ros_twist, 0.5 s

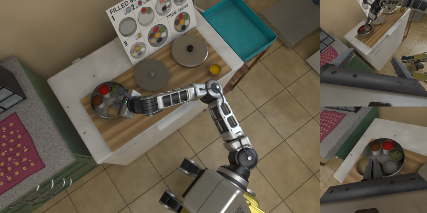R 611 -130 988, 72 21 -66, 28 -96 0, 3. L 352 246 1137, 43 -74 -52, -88 -20 -43, 110. Base. Camera 299 -8 1888, 15 -23 -96, -84 -54 0

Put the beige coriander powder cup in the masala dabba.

right_twist: {linear: {x: 0.105, y: 0.030, z: -0.025}, angular: {x: 0.00, y: 0.00, z: -0.05}}
right_gripper: {position: 0.000}
left_twist: {linear: {x: 0.000, y: 0.000, z: 0.000}, angular: {x: 0.00, y: 0.00, z: 0.00}}
left_gripper: {position: 0.110}
cmd_vel: {linear: {x: 0.000, y: 0.000}, angular: {z: 0.000}}
